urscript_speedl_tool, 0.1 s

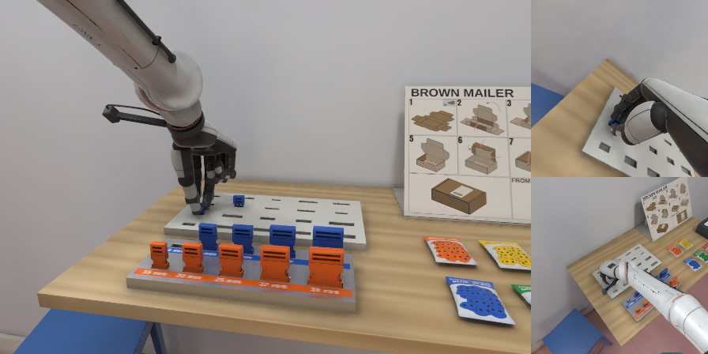R -142 277 718, 1 100 4, 19 -4 98, 6, tips 22 52 176, 34 80 178, 9 79 178, -14 57 88, -30 57 80. Base. Camera 318, 0 30 96, 100 1 0

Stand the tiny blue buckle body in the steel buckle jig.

speedl(in_tool([0.007, -0.010, -0.074, 0.00, 0.00, 0.00]), a=5)
rq_move(255)
set_thumb([0.000, 0.000, 0.000])
set_index([0.000, 0.000, 0.000])
set_middle([-0.005, -0.011, -0.003])
set_ring([0.001, 0.008, -0.020])
set_little([0.001, 0.007, -0.009])
set_base([0.000, 0.000, 0.00])
